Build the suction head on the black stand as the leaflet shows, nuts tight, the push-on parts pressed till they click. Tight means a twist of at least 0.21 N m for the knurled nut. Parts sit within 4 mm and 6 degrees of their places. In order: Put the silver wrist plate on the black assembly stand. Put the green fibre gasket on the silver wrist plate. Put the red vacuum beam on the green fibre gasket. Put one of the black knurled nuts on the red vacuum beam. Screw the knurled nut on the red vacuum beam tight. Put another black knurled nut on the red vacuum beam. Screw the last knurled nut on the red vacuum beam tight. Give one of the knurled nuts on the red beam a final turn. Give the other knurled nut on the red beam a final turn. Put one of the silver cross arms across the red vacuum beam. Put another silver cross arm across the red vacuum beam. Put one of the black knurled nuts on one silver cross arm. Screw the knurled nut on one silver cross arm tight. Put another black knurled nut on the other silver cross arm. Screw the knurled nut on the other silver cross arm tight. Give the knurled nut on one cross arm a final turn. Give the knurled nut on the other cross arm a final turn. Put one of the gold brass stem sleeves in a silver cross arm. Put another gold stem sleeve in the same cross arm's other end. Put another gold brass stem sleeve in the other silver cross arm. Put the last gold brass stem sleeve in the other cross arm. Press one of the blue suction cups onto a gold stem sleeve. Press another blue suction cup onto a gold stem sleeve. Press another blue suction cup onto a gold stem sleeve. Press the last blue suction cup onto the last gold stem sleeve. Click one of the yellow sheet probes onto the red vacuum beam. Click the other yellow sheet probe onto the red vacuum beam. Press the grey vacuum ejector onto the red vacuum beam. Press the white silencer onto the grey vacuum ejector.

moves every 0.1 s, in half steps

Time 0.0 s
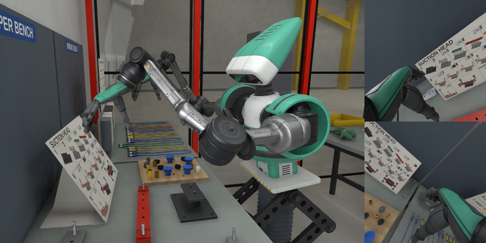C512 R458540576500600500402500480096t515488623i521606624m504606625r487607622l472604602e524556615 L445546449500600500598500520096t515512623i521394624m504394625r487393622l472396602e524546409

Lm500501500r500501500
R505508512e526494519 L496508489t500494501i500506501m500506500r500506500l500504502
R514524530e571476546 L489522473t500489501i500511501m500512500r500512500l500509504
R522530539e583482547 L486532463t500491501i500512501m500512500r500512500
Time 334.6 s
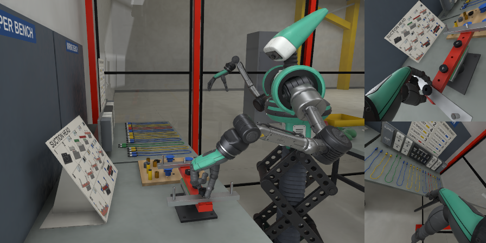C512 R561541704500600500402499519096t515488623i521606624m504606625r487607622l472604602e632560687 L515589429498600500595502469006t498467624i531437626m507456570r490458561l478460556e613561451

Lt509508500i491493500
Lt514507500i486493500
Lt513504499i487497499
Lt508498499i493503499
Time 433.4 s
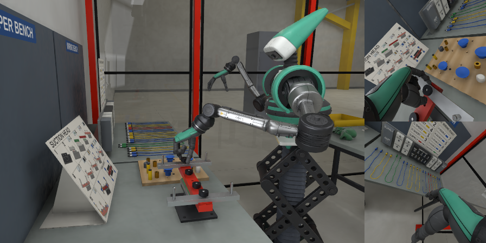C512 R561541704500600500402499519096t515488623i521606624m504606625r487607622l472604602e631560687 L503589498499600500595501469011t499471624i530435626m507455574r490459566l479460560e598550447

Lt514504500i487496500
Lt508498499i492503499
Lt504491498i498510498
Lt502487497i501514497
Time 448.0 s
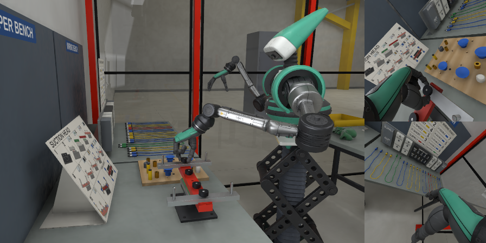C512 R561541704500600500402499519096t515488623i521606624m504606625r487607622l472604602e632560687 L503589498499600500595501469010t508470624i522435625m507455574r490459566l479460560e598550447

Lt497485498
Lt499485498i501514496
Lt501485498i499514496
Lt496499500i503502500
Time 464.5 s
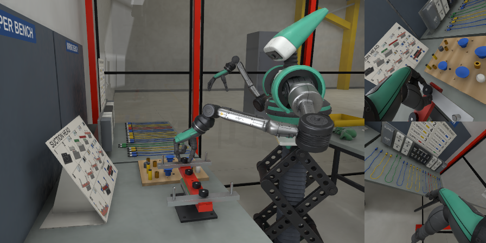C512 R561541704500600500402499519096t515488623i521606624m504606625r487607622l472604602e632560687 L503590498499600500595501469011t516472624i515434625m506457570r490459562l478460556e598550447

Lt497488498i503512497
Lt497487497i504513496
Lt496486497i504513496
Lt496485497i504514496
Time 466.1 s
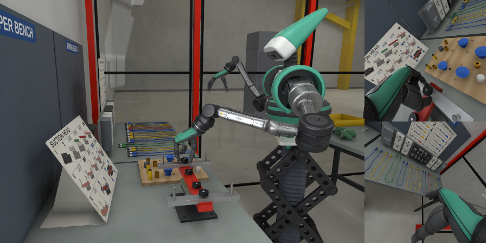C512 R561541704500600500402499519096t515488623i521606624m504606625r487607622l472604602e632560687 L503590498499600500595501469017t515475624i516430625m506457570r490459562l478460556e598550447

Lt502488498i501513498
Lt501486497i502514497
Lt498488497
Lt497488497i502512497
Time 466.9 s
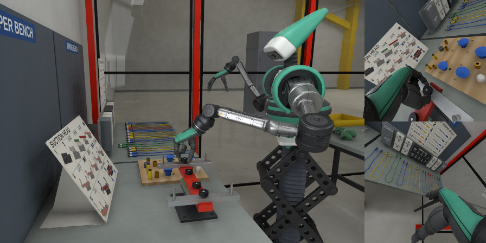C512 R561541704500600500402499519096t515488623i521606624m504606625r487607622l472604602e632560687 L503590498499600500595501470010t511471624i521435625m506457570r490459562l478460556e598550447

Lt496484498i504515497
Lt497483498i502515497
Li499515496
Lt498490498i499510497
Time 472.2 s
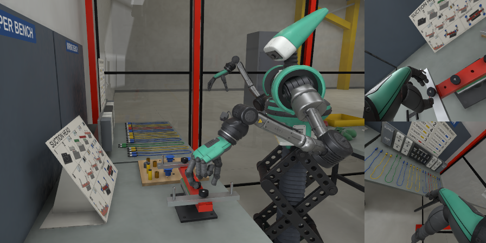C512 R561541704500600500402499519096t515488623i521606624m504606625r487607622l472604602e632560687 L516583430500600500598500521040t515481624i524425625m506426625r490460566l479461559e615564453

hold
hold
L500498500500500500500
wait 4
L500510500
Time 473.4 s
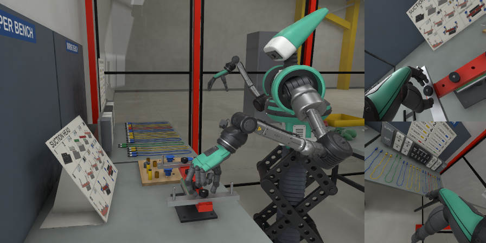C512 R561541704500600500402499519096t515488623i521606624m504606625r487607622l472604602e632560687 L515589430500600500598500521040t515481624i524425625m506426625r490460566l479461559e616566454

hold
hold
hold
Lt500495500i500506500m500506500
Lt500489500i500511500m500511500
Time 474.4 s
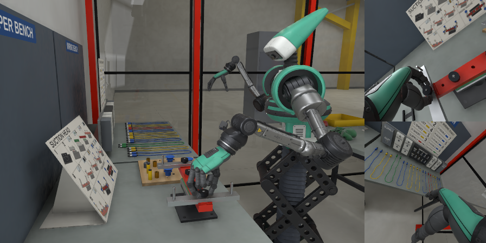C512 R561541704500600500402499519096t515488623i521606624m504606625r487607622l472604602e632560687 L515590430500600500598500521023t515473625i524435626m506435626r490460566l479461559e616566454

Lt503469488i498515495m499515493l501500497
Li498515495r500500497
Lt503470488i498515495m499515493r500500497l501499498
Ll500500498
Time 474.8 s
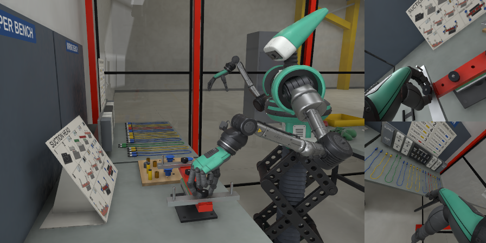C512 R561541704500600500402499519096t515488623i521606624m504606625r487607622l472604602e632560687 L515590430500600500598500521020t516471624i524436625m506437625r490460562l479460556e616566454

Lr500500497l500500498
Li497515495l500500498
L500498500500508500500r499499497l500499498
L500498500500522500500e499488492
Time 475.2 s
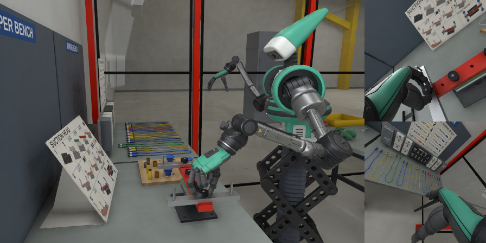C512 R561541704500600500402499519096t515488623i521606624m504606625r487607622l472604602e632560687 L515590430500600500599500517020t516471624i524436625m505437625r490459558l479460553e616566454

L498498499500534500500
L500498500500538500500r500499499l500499498
L499498502500538500500t501474490i498515495m501512495
L500498503500538500500t499478493i498513496m501509497r500499499
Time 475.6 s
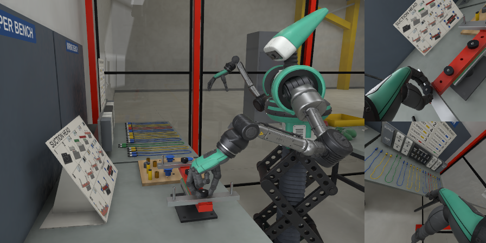C512 R561541704500600500402499519096t515488623i521606624m504606625r487607622l472604602e632560687 L515590429500600500600500494019t518471624i524436626m505439625r490458557l478459551e615564452

L500498503500540500500t498475491i498515495m500510496r500499499
L500498503500540500500t498473490i498516495m499511495r500499499
L500498503500540500500t498472489i498516494
L502498504500538500500m500510495
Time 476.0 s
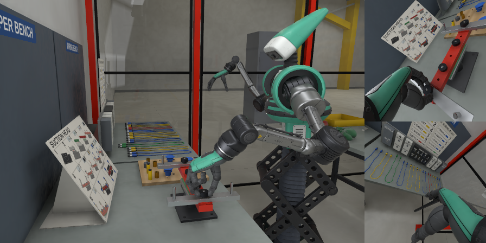C512 R561541704500600500402499519096t515488623i521606624m504606625r487607622l472604602e632560687 L515590429500600500593500463018t518471624i524435625m505440625r490457556l478458551e611561451

L502498504500538500500t497473490
L502498504500540500500
L502496504500532500500t496472489
hold
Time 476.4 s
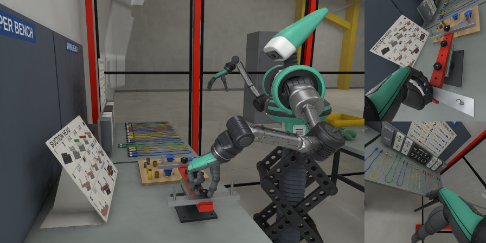C512 R561541703500600500402499519096t515488623i521606624m504606625r487607622l472604602e632560687 L515590429500600500582500443018t519471624i524435625m505441624r490457556l478458551e606557449

L502496504500506500500
hold
Lt494472489i498517494m501508496
L502498501500500500500
hold
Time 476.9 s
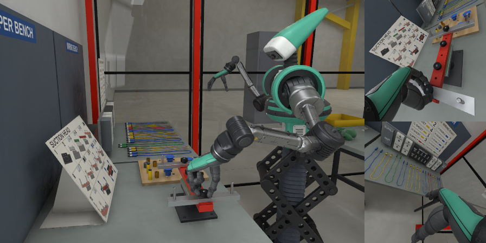C512 R561541704500600500402499519096t515488623i521606624m504606625r487607622l472604602e632560687 L515590429499600500582500442018t519471624i523435625m506441624r490457556l478458551e606557449

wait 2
Lt495483495i499511497m500504498
Lt499497500i500502500m500501500
Lt500501500i500499500m500499500
Lt500501500i500499500m500499500
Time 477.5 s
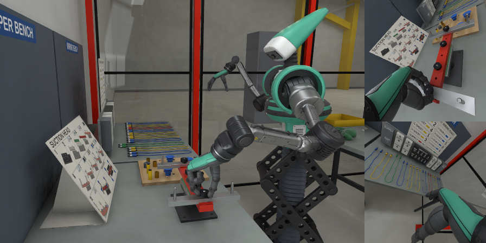C512 R561541704500600500402499519096t515488623i521606624m504606625r487607622l472604602e632560687 L515590429499600500582500442022t519473625i524434626m506439625r490457556l478458551e606557449

Lt499501499i500498499m500498499
Lt500502500i500498500m500497500
Lt499505500i500494500m500491500r500501502l500501502
Lt498505500i500496500m500489500r500501504l500501503
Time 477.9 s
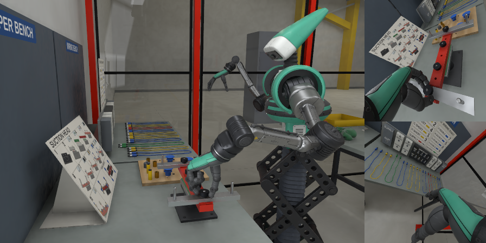C512 R561541704500600500402499519096t515488623i521606624m504606625r487607622l472604602e632560687 L515589429499600500581500442031t518477624i524429626m506432625r490458557l478459552e606557449

Lt497502500i500498500m500493501r500503505l501502506
L500500500m500498501r500501506l500500504
Ll500500502
Lm500501500r500499503l500500502
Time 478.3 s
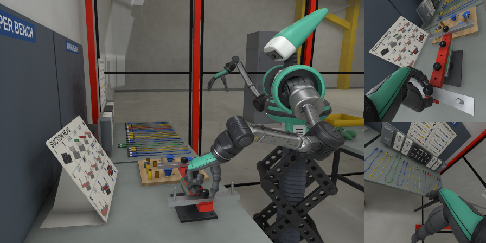C512 R561541704500600500402499519096t515488623i521606624m504606625r487607622l472604602e632560687 L515590429499600500581500442035t516478624i524428626m506428625r490459564l478460557e606557449

Lt499500500r500500502
Lr500500502
Ll500500501
L500490500t500503500i500497500m500497500
L500470503501502498500l501500501
L498452519501500498500
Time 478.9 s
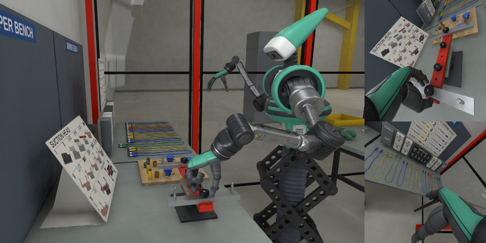C512 R561541704500600500402499519096t515488623i521606624m504606625r487607622l472604602e632560687 L515587430500600500581500442039t515480624i524426626m506426625r490459566l478460559e605556449

L492448551500494500500
L487454579500488500500l500501501
L481468596500486500500
L477482603500486500500
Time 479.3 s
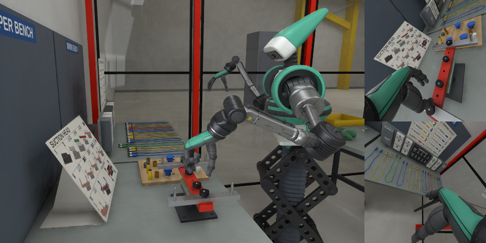C512 R561541704500600500402499519096t515488623i521606624m504606625r487607622l472604602e632560687 L513578444500600500585500447040t515481624i524425626m506426625r490459566l479461560e607557449

L478494606500486500500e506506502
L479500604500486500500
L481504606502486501500
L478504606502486501500
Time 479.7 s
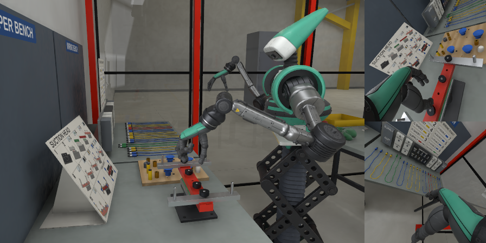C512 R561541704500600500402499519096t515488623i521606624m504606625r487607622l472604602e632560687 L508577466500600499590500456040t515481624i524425626m506425625r490459566l479461560e607558450

L478510606502484501500
L479514604502484501500
L480518600502486501500
L482522588502488501500
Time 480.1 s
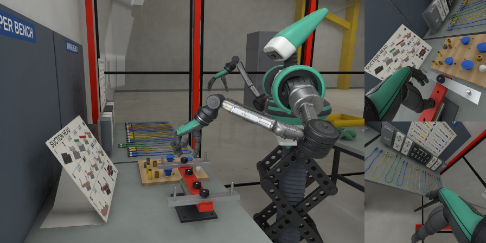C512 R561541704500600500402499519096t515488623i521606624m504606625r487607622l472604602e632560687 L504580489500600499594500466040t515481624i524425626m506425625r490459566l479461560e601554448

L485524565e471472494
L490522541
L496512517
hold
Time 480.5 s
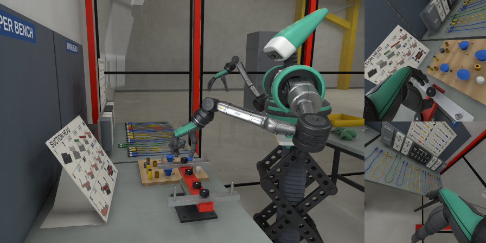C512 R561541704500600500402499519096t515488623i521606624m504606625r487607622l472604602e632560687 L502584499500600500595500469040t515481624i524425626m506425625r490459566l479461560e597550448

hold
hold
hold
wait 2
L500510500
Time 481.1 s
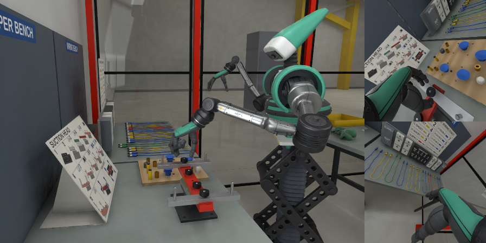C512 R561541704500600500402499519096t515488623i521606624m504606625r487607622l472604602e632560687 L502584499500600500595500469040t515481624i524425626m506425625r490459566l479461560e597550448

L500520500
L500526500
L500522500
L500514500
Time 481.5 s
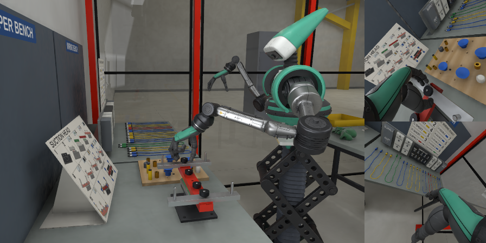C512 R561541704500600500402499519096t515488623i521606624m504606625r487607622l472604602e632560687 L502588499500600500595500469040t515481624i524425626m506425625r490459566l479461560e598552448

L500504500
hold
hold
Lt500494500i500506500m500506500
Lt500489500i500512500m500512500
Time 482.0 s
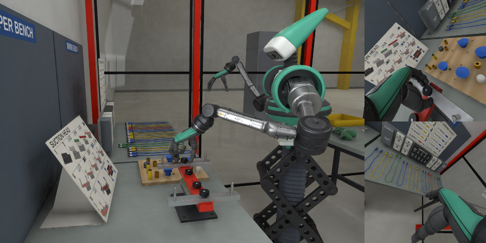C512 R561541704500600500402499519096t515488623i521606624m504606625r487607622l472604602e632560687 L502590499500600500595500469038t515479624i524427626m506427626r490459566l479461560e598552448

Lt500488500i500513500m500513500
Lt500497499i500502499m500502499
Lt501489496i499503498m500502497r500500498l500499498
Lt502477492i498509496m499508495r500500497l501500497
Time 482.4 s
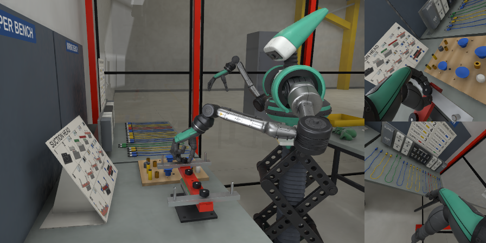C512 R561541704500600500402499519096t515488623i521606624m504606625r487607622l472604602e632560687 L502590499500600500595500469022t515472624i524435625m506435624r490459565l479461559e598552448

Lt503471490i498513496m499512495l501500497
Lt503473490r500500497l501499497
Lt503472489i498515495m500513495r500500497l501500497
Lr500500497l500500498
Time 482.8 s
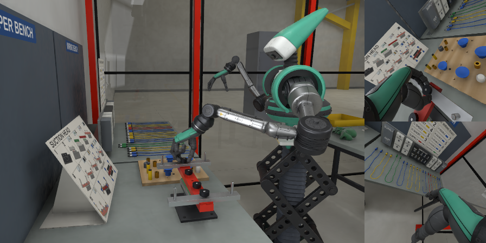C512 R561541704500600500402499519096t515488623i521606624m504606625r487607622l472604602e632560687 L502590499500600500595500469020t515471624i523436625m506436624r490459561l479461555e598552448

Lr500500497l500500498
Lt504472489l500500498
Lr500499497l500499498
L499498502500508500500
L499498502500522500500
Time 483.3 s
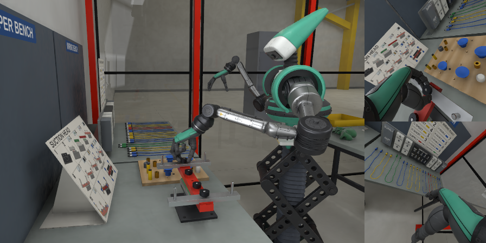C512 R561541704500600500402499519096t515488623i521606624m504606625r487607622l472604602e632560687 L502590498500600500594500467020t515471624i524436625m506436624r491459557l479460552e598552448

L499498502500534500500r499499499l500499499
L500498503500538500500
L500498503500538500500t501475491i498513496m499509497r499499499l500499499
L502498504501538498500t500473489i498514495m499509496r500499499
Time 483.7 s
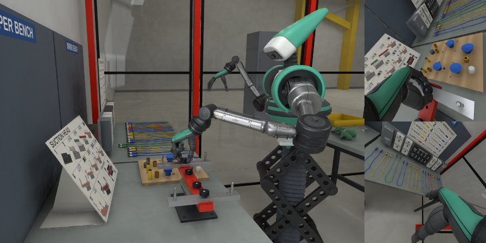C512 R561541703500600500402499519096t515488623i521606624m504606625r487607622l472604602e632560687 L502590498500600500583500445019t518471624i523435625m506439624r490458556l478459551e597551448

L503498503501540498500t499471489i499515495m500509496
L503498503500540500500t497471489i499516495
L500498503500540500500t496472489
L500498503500540500500
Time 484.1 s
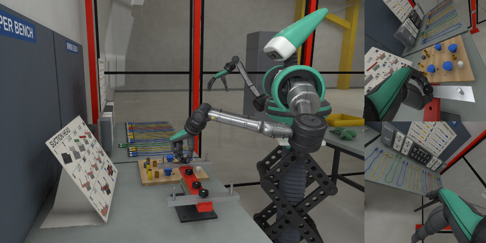C512 R561541704500600500402499519096t515488623i521606624m504606625r487607622l472604602e632560687 L502590498500600500565500424018t520470624i523435625m506440624r490457556l478458551e593550449

L502498504500540500500
L502498504500538500500t494472489m500506497
L503498503501530498500
L505498504501518498500
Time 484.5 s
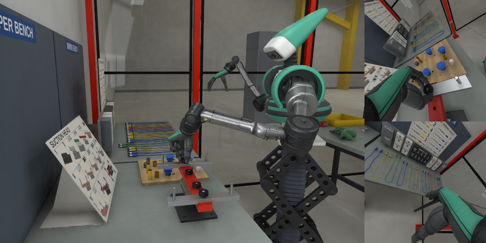C512 R561541704500600500402499519096t515488623i521606624m504606625r487607622l472604602e632560687 L502590498500600500546500411018t520470624i523434625m506440623r490457556l478458551e589552451

Lt493473489i499518494
hold
Lt492473489
L502498501500500500500
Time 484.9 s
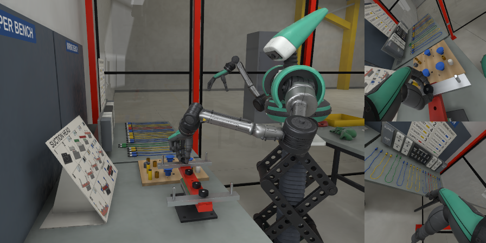C512 R560541704500600500402500519096t515488623i521606624m504606625r487607622l472604602e632560687 L502590498500600500542500409018t519470624i524434625m506440624r490457556l478458551e588552452

hold
Lt491473489i498517494m500505498
hold
L500498500500500500500
hold
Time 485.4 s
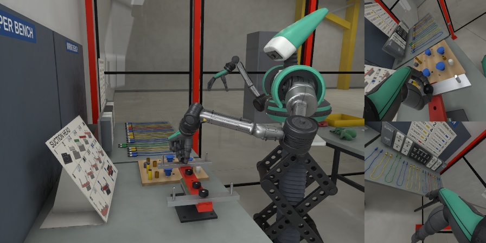C512 R561541704500600500402499519096t515488623i521606624m504606625r487607622l472604602e632560687 L502590498500600501543501410018t517470624i524434625m506440624r490457556l478458551e588553451

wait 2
Lt496481493i499513496m500504498
Lt498494498i500504499m500501499
Lt500501500i500499500m500499500
Lt500501500i500499500m500499500
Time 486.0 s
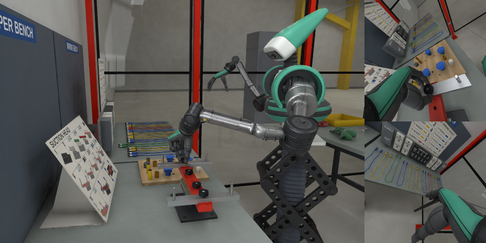C512 R561541704500600500402499519096t515488623i521606624m504606625r487607622l472604602e632560687 L502590498500600501543501410022t517472624i524432626m506439624r490457556l478458551e588553451

L502500501t499501500i500498500m500498500
Lt499501500i500498500m500497500
Lt499505500i500495500m500492501r500501502l500501501
Lt499506500i500497500m500492501r500501504l500501504
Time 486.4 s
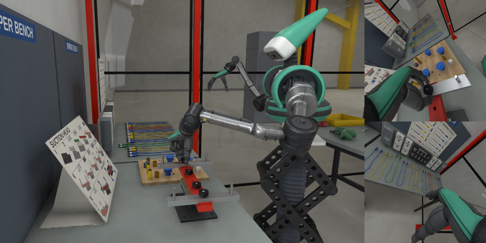C512 R561541704500600500402499519096t515488623i521606624m504606625r487607622l472604602e632560687 L502590498500600501543501410030t516476624i524428626m506433625r490458557l478459551e588553452

Lt499504500i500499500l500501503
Lr500501506l501501505
Lt499500500l500500503
Lr500501505l500500503
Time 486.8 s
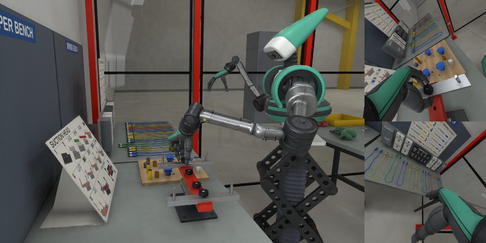C512 R561541704500600500402499519096t515488623i521606624m504606625r487607622l472604602e632560687 L502590498500600501543500410034t515478624i524428626m506429625r490459563l478460557e588553452

Lr500500502
Lr500500502
Ll501500501
L500494500t500498500i500502499m500502500l501501502
L502474504498504499500t500496500i499503500l501501501
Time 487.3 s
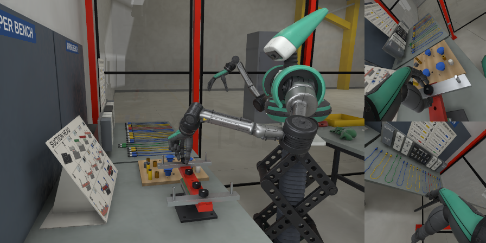C512 R561541704500600500402499519096t515488623i521606624m504606625r487607622l472604602e632560687 L502589498500600501543500410033t515478624i524429625m506430625r490460566l479460559e588553452

L498456512498502499500t501490498i499506499m500504499r500500498l500500499
L478452536500490500500t500498500i500501500m500501500r500501500l500501500
L456460563500476500500t500502500m500499500r500500501l500500501
L442476580500470500500t499504501r500500501
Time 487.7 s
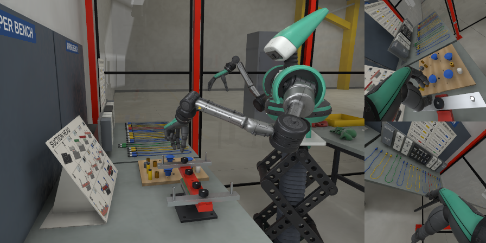C512 R561541704499600500402499519096t515488623i521606624m504606625r487607622l472604602e632560687 L497581505501600500549500413026t515473624i524432625m506432625r490460566l479461559e582552455

L439492587500468500500
L438506589500466500500i500499500
L438512589500464503500
L439518587500464503500
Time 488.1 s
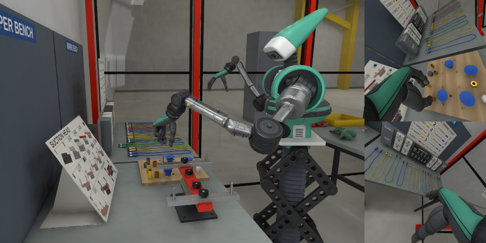C512 R561541704500600500402500519096t515488623i521606624m504606625r487607622l472604602e632560687 L483581526501600500570499429030t515475624i524431625m506431625r490460566l479461560e569558467

L439524587500466503500
L440530585499466502500
L441536584499466502500
L441542581500466503500
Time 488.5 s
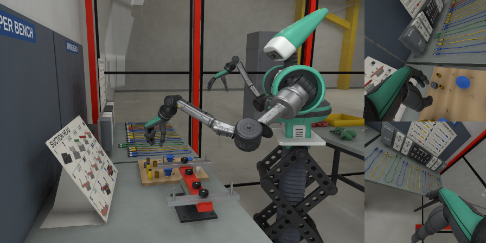C512 R561541704500600500402499519096t515488623i521606624m504606625r487607622l472604602e632560687 L471587544501600500585499448030t515475624i524431625m506431625r490460566l479461560e558561483

L444550578500466503500
L450560573499466502500
L459566562499470502500
L473562540500482503500
